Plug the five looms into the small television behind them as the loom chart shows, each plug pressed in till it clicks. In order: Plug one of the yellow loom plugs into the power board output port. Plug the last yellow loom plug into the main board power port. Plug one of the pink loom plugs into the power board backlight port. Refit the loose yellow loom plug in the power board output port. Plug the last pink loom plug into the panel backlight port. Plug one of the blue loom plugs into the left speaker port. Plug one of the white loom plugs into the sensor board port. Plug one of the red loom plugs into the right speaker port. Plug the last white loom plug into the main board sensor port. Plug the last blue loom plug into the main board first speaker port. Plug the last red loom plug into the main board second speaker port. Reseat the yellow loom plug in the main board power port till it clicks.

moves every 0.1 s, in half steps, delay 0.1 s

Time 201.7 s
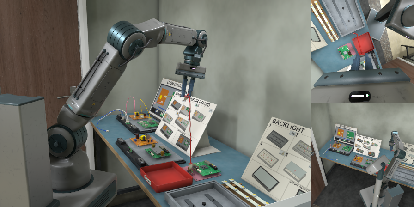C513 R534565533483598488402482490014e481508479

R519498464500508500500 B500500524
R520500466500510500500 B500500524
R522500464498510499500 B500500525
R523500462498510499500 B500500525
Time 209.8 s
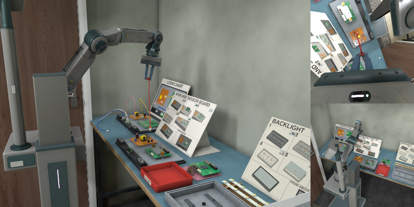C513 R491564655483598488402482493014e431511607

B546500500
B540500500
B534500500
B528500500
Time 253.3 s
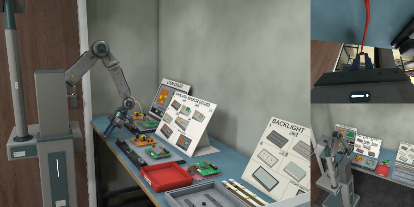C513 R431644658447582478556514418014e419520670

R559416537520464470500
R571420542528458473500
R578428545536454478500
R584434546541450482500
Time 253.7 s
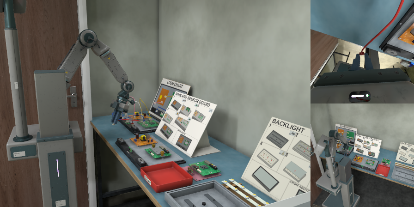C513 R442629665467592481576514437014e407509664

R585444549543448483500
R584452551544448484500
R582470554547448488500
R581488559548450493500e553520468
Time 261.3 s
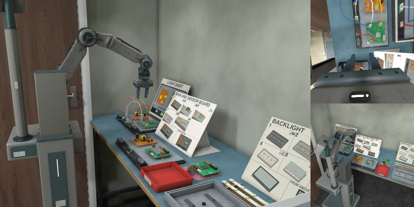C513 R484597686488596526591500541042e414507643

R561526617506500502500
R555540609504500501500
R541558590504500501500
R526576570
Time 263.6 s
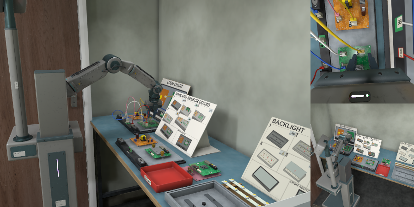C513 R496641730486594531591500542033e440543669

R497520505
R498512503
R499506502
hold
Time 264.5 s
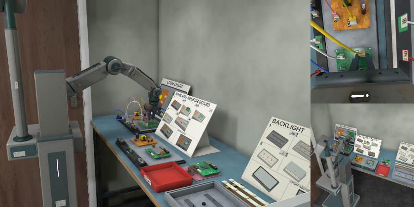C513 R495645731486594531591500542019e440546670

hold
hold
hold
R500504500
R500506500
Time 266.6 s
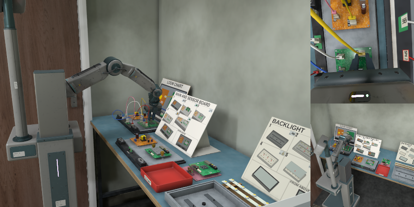C513 R495646731486594532591499542019e441547670

R500520500
R500512500
R500504500
R500496500
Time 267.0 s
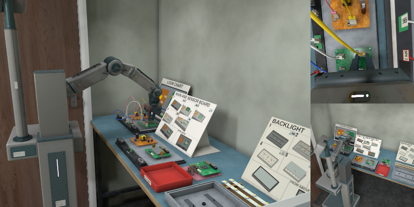C513 R495646731486594532591500542019e441547670

R500494500
R500492500
hold
hold
R500490500
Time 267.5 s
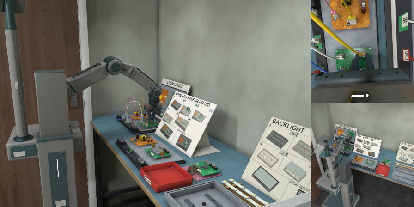C513 R495646731486594530591500542019e440546671

R500488500
R500488500
R500488500
hold
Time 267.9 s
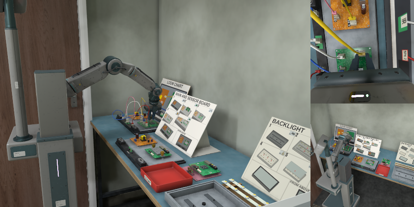C513 R495644731486594530591500542019e440546670

R498502499
hold
hold
hold
hold
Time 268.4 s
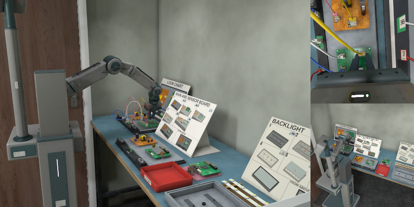C513 R495644731486594531591500542019e440545670

hold
R498502499
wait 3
R500496500
R500494500
hold
R500500500
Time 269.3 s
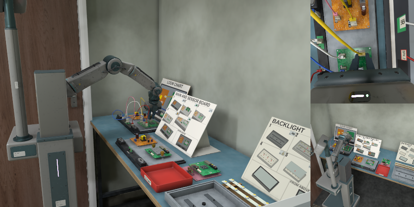C513 R495643731486594531591500542019e440545670

R500504500
R500510500
R500516500
R500522500
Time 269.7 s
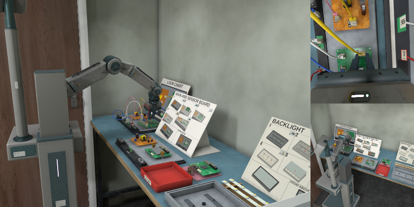C513 R495644731486594531591500542019e440545670

R500528500
R500534500
hold
hold
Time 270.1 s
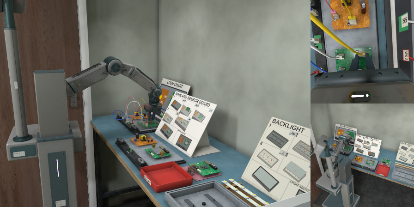C513 R495646731486594532591500542019e441547670

R500512500
R500502500
hold
R500500500500500500513
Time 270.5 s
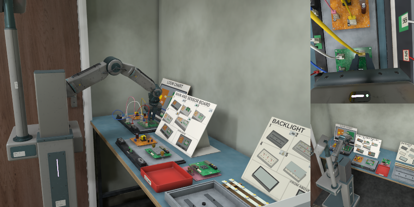C513 R495646731486594531591500542019e441547670

hold
hold
hold
hold
hold
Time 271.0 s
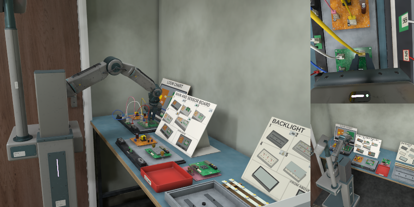C513 R495646731486594531591500542019e441546670

hold
hold
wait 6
R501490498
R502480494e499490490
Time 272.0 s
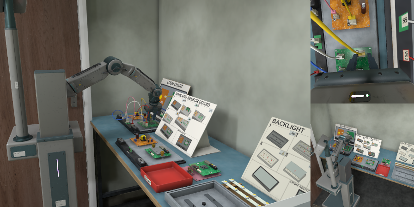C513 R495646731486594531591500542032e441546670

R505466489e498482484
R507454486
R509436482
R510426478
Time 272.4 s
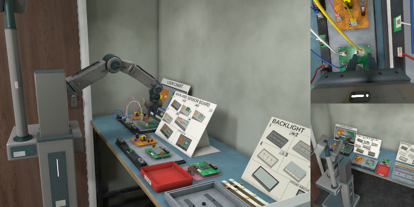C513 R497638729486594531591500542032e440543668

R510416473
R508408469
R506398466
R503396459
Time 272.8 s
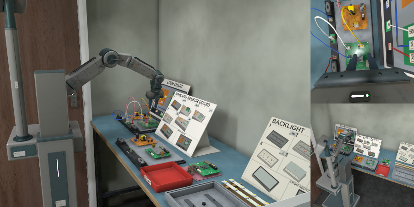C513 R498620723486594531591500542032e437535664

R492406447498498499500
R479422433497498501504e463442454
R461440414496500499500
R449458399496500499507
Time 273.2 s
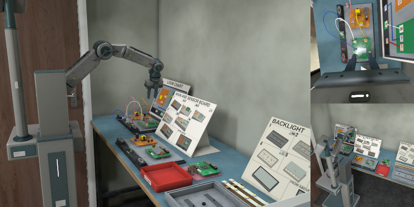C513 R496602711486594530591500542036e430523657

R440474388494500498500
R437484381494500498513
R439496378495502497500
R441504379495502497517
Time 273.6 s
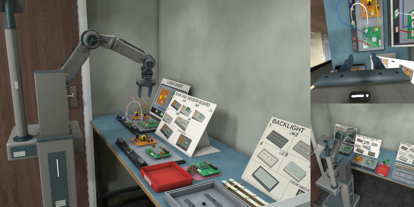C513 R484597688488596527591499542056e416509645

R442514378495502497500
R447518378495502497512
R452518389495504497500
R459516406497504498505
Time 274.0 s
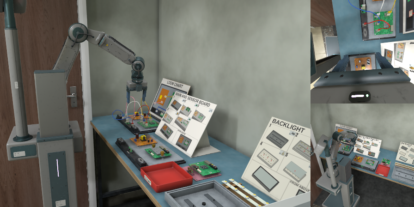C513 R473599662492597525592498540085e403500636

R470512432497502498500
R482508455e483494482
R490504479498500499500
hold
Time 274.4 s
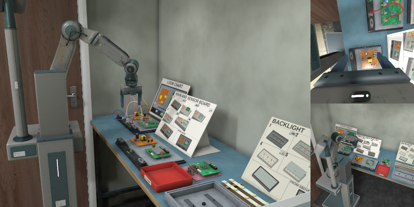C513 R467602650494597523592497539090e397498632

hold
hold
hold
hold
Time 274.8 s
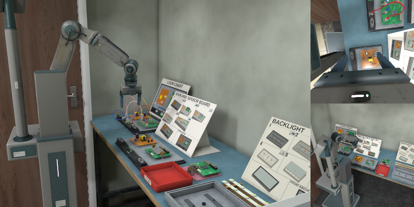C513 R467602649494597523592497538090e396498631

hold
hold
hold
hold
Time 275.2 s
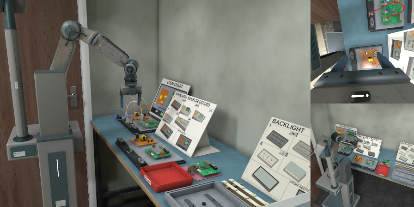C513 R467602649494597523592497539090e396498631

hold
hold
hold
hold
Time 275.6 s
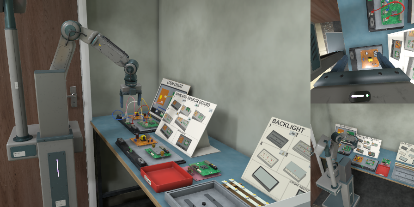C513 R467602650494597523592497539090e396498631

done
